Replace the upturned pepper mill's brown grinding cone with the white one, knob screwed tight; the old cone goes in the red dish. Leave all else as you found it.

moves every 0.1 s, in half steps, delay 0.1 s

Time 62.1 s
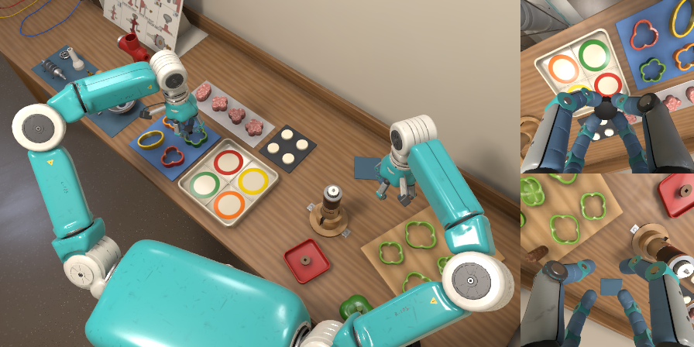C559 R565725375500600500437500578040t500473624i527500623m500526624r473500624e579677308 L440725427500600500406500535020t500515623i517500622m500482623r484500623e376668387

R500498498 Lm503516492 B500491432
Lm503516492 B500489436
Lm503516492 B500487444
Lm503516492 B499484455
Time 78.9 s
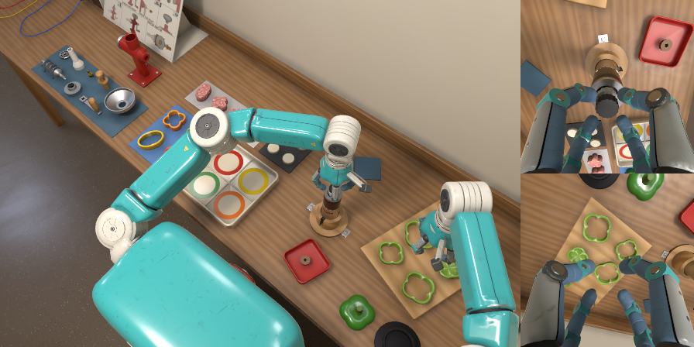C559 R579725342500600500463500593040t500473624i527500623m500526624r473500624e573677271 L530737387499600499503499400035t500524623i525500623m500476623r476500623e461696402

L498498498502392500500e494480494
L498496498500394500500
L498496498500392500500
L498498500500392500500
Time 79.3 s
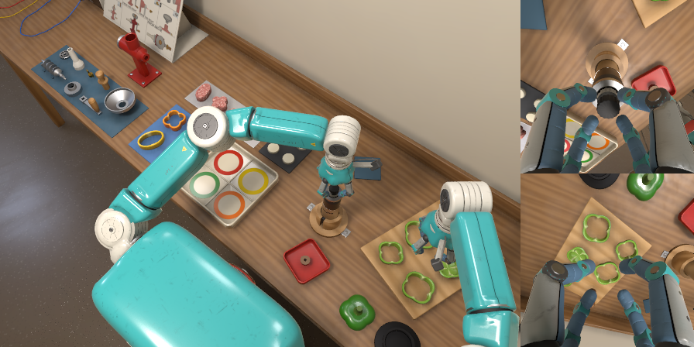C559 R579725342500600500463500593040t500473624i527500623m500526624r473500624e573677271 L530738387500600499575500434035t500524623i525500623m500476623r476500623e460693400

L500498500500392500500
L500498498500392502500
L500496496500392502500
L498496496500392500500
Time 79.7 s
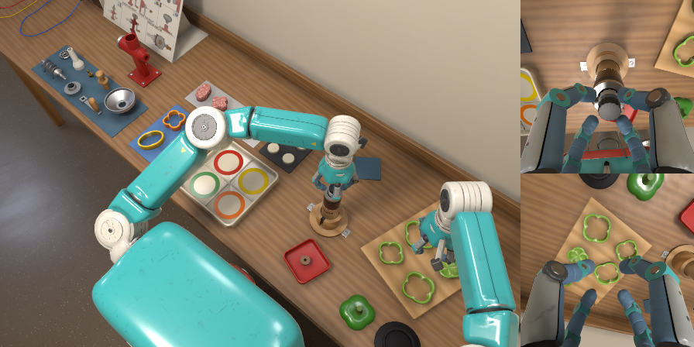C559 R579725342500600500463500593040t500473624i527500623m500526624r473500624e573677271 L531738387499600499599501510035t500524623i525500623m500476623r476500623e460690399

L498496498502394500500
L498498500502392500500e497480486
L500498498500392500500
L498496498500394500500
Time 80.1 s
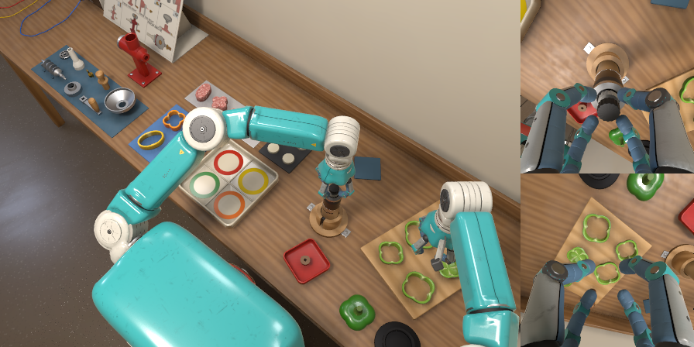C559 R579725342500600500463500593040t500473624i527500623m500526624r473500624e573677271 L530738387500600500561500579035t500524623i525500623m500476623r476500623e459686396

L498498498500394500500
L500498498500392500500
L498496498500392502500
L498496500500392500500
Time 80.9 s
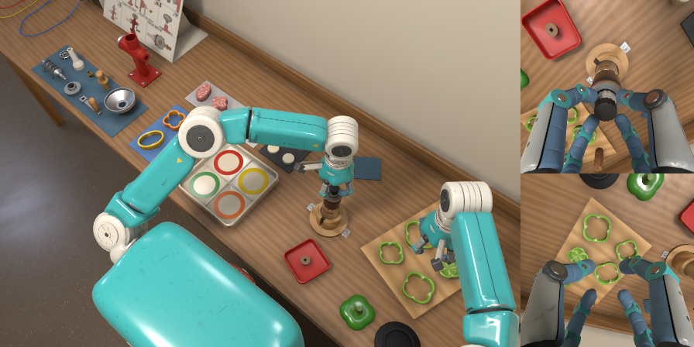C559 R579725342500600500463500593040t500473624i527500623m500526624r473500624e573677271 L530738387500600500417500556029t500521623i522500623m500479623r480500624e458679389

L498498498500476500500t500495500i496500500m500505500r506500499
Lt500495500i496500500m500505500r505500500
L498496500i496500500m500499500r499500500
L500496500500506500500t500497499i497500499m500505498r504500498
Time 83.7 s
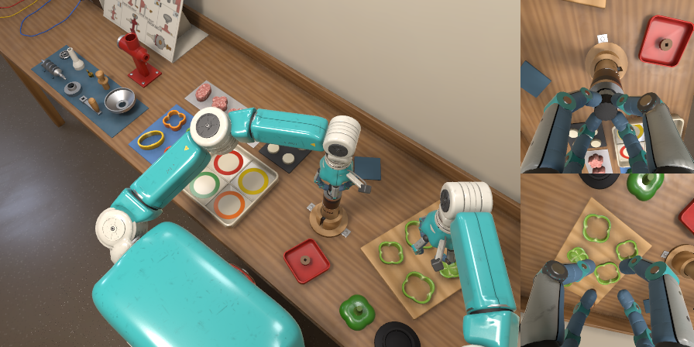C559 R579725342500600500463500593040t500473624i527500623m500526624r473500624e573677271 L530738387500600499482499402020t500515623i518500622m500482623r484500623e461697402

L498496498500608500500
L498498498500610500500t500493497i491499496m499512495r511499495e502504500
L498498498500608500500t500497499i496500499m500505498r504500498
L498496498500602498500t500501500i501500500m500499500r499500500
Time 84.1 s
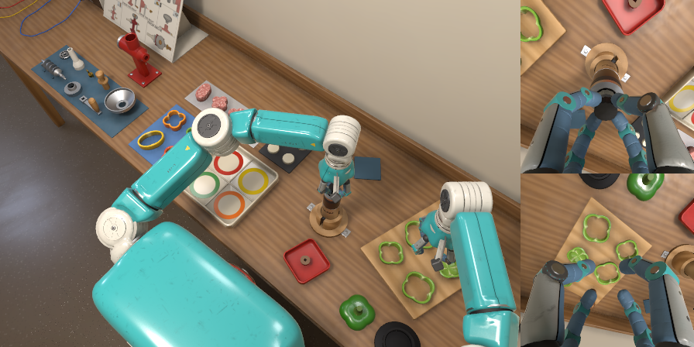C559 R579725342500600500463500593040t500473624i527500623m500526624r473500624e573677271 L530738387500600499416499446020t500516623i518500622m500482623r484500623e461699403

L500498498500568498500t500502500i502500500m500498500r498500500
Lt500503500i503500500m500497500r497500500
Lt500504500i504500500m500496500r496500500
L498496498500500500500t500506500i506500500m500496500r494500500
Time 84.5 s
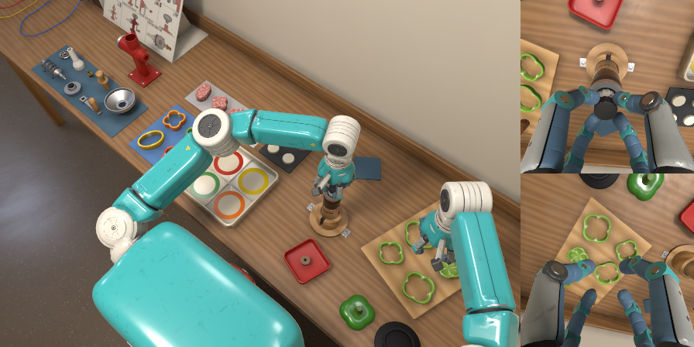C559 R579725342500600500463500593040t500473624i527500623m500526624r473500624e573677271 L530738387500600499401500483026t500519623i521500623m500480623r482500623e462700403

Li505500500
L498496498500476500500i502500500
L498498498500432502500i499500500r498500500
L500498498500402502500
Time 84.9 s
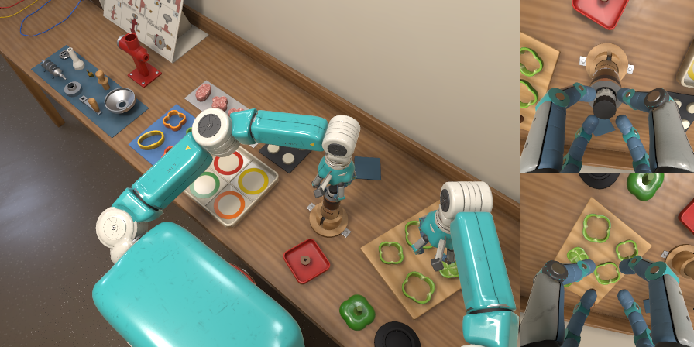C559 R579725342500600500463500593040t500473624i527500623m500526624r473500624e573677271 L530738387500600499405500469034t500524623i525500623m500476623r477500623e462700403

L500498498502394500500
L498496498502392500500
L498496500500392500500
L500496500500392500500
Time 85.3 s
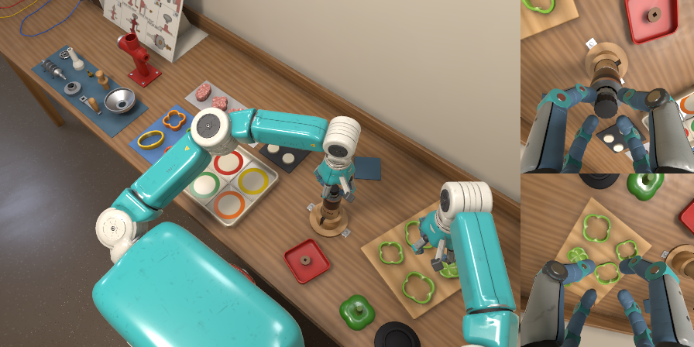C559 R579725342500600500463500593040t500473624i527500623m500526624r473500624e573677271 L530738387500600500456500410035t500524623i524500623m500476623r476500623e461698402

L500498498500394500500
L498496498500394500500
L498496498500392500500e496482494
L498498498500392500500
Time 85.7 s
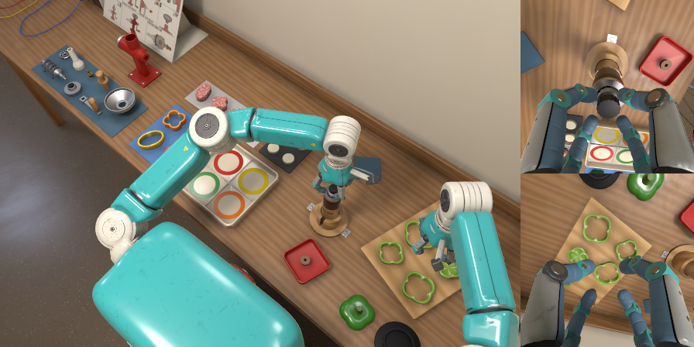C559 R579725342500600500463500593040t500473624i527500623m500526624r473500624e573677271 L530738387500600500535500406035t500524623i524500623m500476623r476500623e461696402

L500498498500392500500
L500498498500392500500
L500496498500392500500
L498496498500394500500
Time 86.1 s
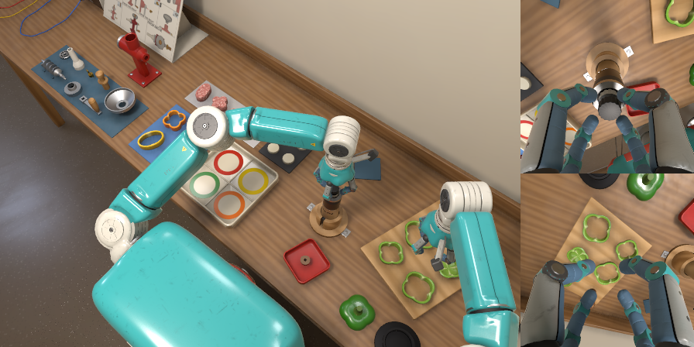C559 R579725342500600500463500593040t500473624i527500623m500526624r473500624e573677271 L530738387500600500592500462035t500524623i524500623m500476623r476500623e460692400

L498498498500392500500
L498498498500392502500
L498496498500394502500e499480486
L500496498500392500500
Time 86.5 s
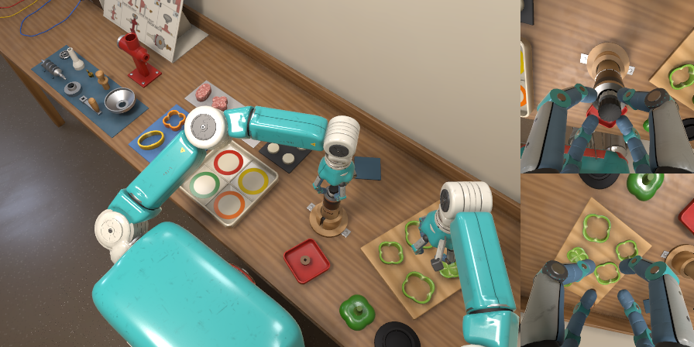C559 R579725342500600500463500593040t500473624i527500623m500526624r473500624e573677271 L530738387499600499591501541035t500524623i524500623m500476623r476500623e459689399

L500496498500392500500
L498498498500392500500
L498498498500392500500
L500496498500392500500
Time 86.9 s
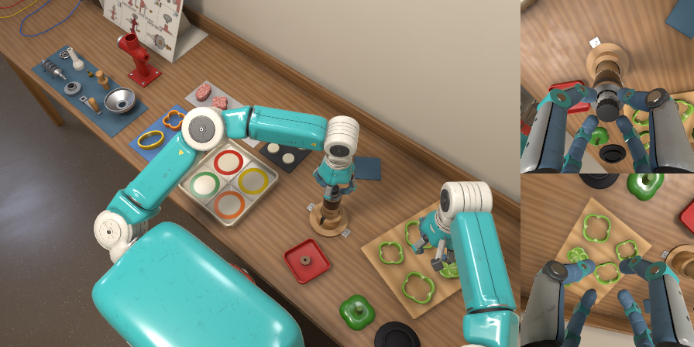C559 R579725342500600500463500593040t500473624i527500623m500526624r473500624e573677271 L530738387500600499532501595035t500524623i524500623m500476623r476500623e459685396

L500496498500392502500
L500498498500392502500
L498498498500394500500e498480478
L498496498502392500500t500495500i496500500m500505500r505500500
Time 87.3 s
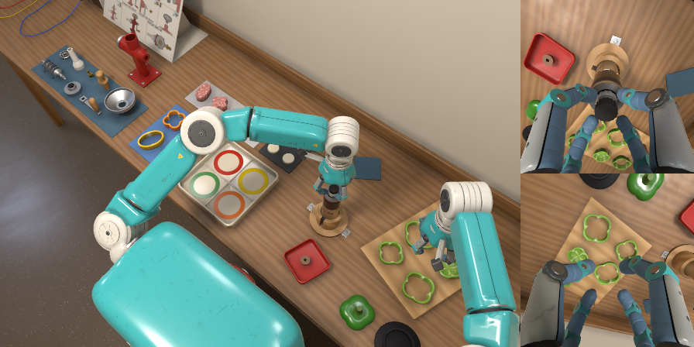C559 R579725342500600500463500593040t500473624i527500623m500526624r473500624e573677271 L530738387500600499453500588035t500524623i524500623m500476623r476500623e459682393

L498496498502392500500
L500498498500418500500t500494500i496500500m500506500
L500498500498460500500t500494500i496500500m500506500r505500500
Lt500495499i496500500m500506499r505500500
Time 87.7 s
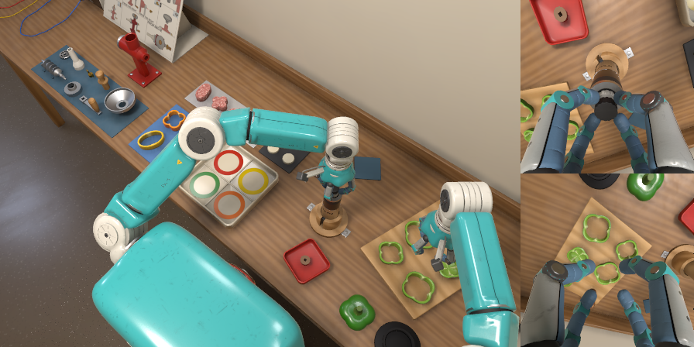C559 R579725342500600500463500593040t500473624i527500623m500526624r473500624e573677271 L530738387500600500408500540024t500518623i520500623m500481624r480500623e458678388

Lt500498499i496500500m500501499r505500500
Lt500500499i501500500r503500500
L498498498502526500500t500493497i493500496m500510495r507500496
L498498498502568500500t500488495i485500493m500518492r514500492
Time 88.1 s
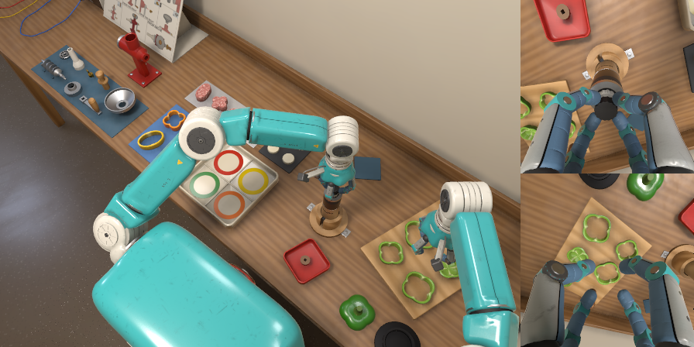C559 R579725342500600500463500593040t500473624i527500623m500526624r473500624e573677271 L530738387500600499409500541023t500517623i519500623m500481624r483500624e459679388

L498498498500598500500t500485493i480500490m500523489r519500489
L498496500500606500500m500522489
L498496500500608500500
L498496498500608500500
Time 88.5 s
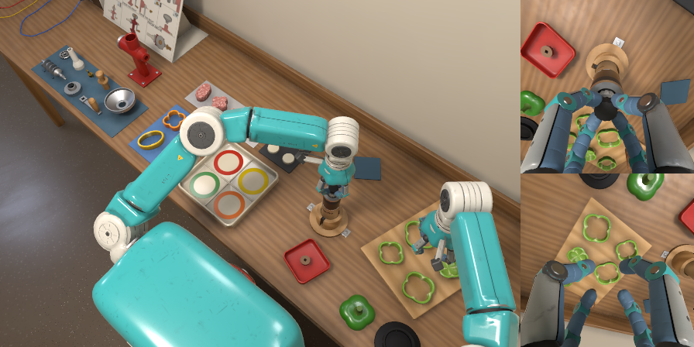C559 R579725342500600500463500593040t500473624i527500623m500526624r473500624e573677271 L530738387500600500458500591019t500515623i517500622m500483623r484500622e459681391

L498496498500608500500
L498496498500608498500
L498496500500606500500
L498498500500608500500
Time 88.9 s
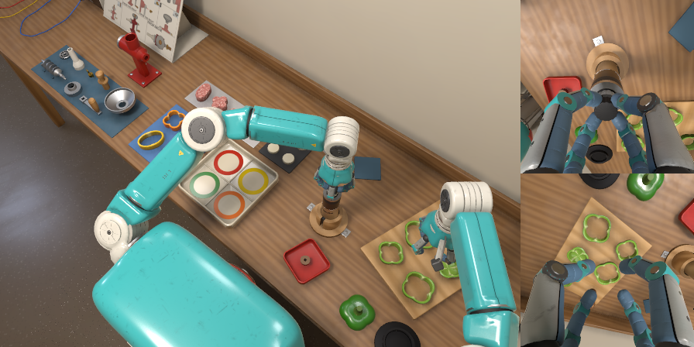C559 R579725342500600500463500593040t500473624i527500623m500526624r473500624e573677271 L530738387500600500537500593019t500515623i517500622m500483623r484500622e459685396

L500498498500608500500
L500496498500608500500
L498498498500608500500
L498498498500608498500e501508508
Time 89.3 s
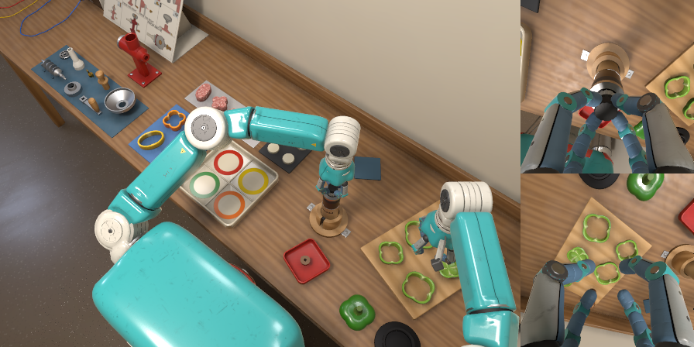C559 R579725342500600500463500593040t500473624i527500623m500526624r473500624e573677270 L530738387499600500593501536019t500515623i517500622m500483623r484500622e460689398

L498496498500608498500
L498498500500608500500
L498498500500608500500
L498498498500608500500
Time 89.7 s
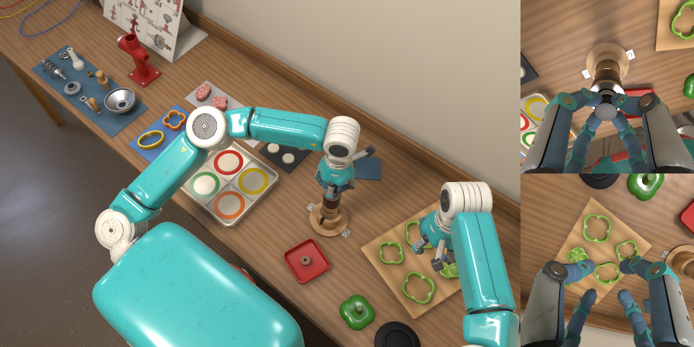C559 R579725342500600500463500593040t500473624i527500623m500526624r473500624e573677270 L530738387500600500590500457019t500515623i517500622m500483623r484500622e460692400

L498498498500608500500
L500498498500608500500
L498498498500608500500
L498498500500608498500
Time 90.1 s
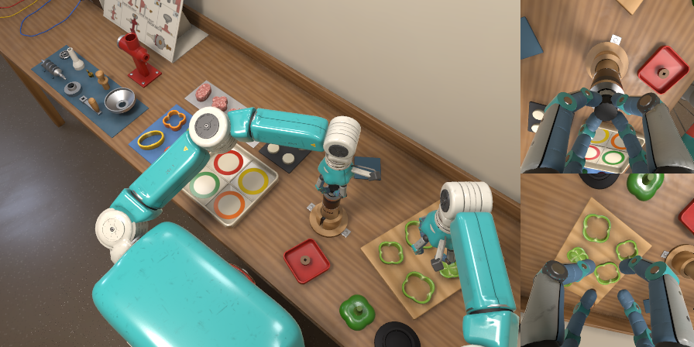C559 R579725342500600500463500593040t500473624i527500623m500526624r473500624e573677271 L530738387499600500530500405019t500515623i517500622m500483623r484500622e461695401

L498498500500608498500
L498498500500608500500
L500498498500608500500
L500498498500608500500
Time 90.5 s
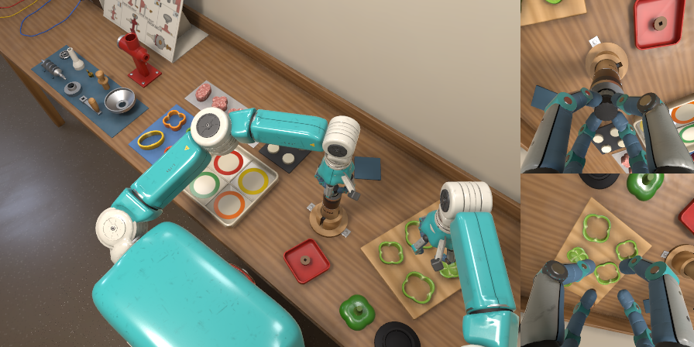C559 R579725342500600500463500593040t500473624i527500623m500526624r473500624e573677271 L530738387500600500451500413019t500515623i517500622m500483623r484500622e461698403

L498498498500608500500t500493497i490500496m500511495r509500496
L498498498500606500500t500500499i499500500m500501500r501500500
L498498498500584500500t500501500i501500500m500499500r499500500
L500498500500540500500t500502500i502500500m500497500r497500500
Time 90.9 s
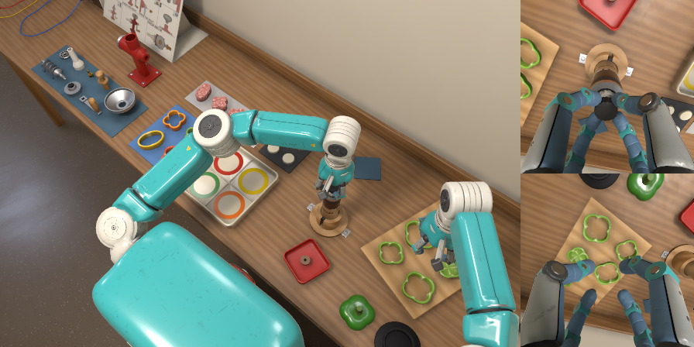C559 R579725342500600500463500593040t500473624i527500623m500526624r473500624e573677271 L530738387499600499404499473022t500517623i518500623m500482624r483500623e462700403

Lt500503500i503500500m500497500r496500500
Lt500507500i506500500m500494500r494500500
L498496498i507500500m500496500
L498496498500488500500i506500500r496500500
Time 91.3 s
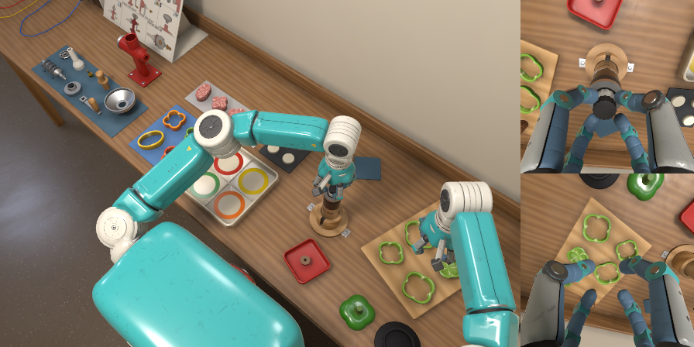C559 R579725342500600500463500593040t500473624i527500623m500526624r473500624e573677271 L530738387499600500401499483031t500522623i523500623m500477624r479500623e462701403

L498496498500446500500i501500500
L498498498502408500500i498500500e494484498
L500498498502396500500
L500496498500394500500
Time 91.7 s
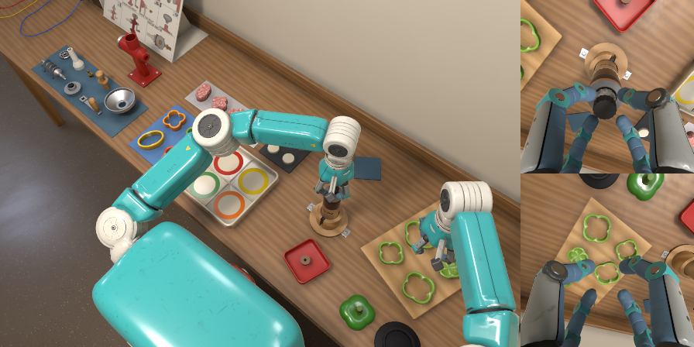C559 R579725342500600500463500593040t500473624i527500623m500526624r473500624e573677271 L530738387499600500420500440035t500524623i525500623m500476624r476500623e462699403

L498496498500392500500
L498496500500390500500m500500499
L498496498500392500500
L500496498500392500500
